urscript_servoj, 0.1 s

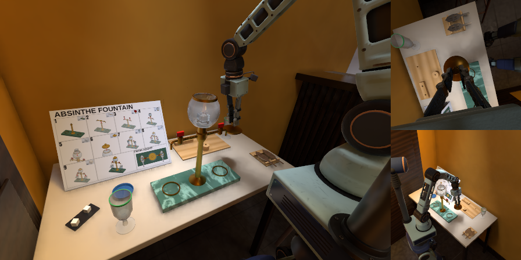R joints -14 19 7 115 -18 49 111, 442 89 240, 4 -19 -98, -98 -20 0, 20. Torso joints 392. Base. Camera -164 459 535, 84 -28 -46, -29 -96 6
servoj([-0.2409, 0.3395, 0.1182, 2.0079, -0.3137, 0.8513, 1.9324])
rq_move(217)
set_torso([0.392])
set_base([0.000, 0.000, 0.0000])

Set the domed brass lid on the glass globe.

servoj([-0.2726, 0.2628, 0.1438, 1.9458, -0.2764, 0.9920, 1.9183])
rq_move(254)
